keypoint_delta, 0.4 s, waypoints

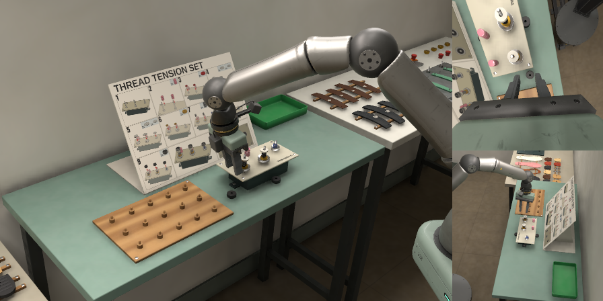R 52 742 1194, 21 97 13, 53 0 -85, 32. Base. Camera 1685, 2 50 86, 100 -4 0

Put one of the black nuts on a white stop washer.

R505515500485504486478504482 B500500500
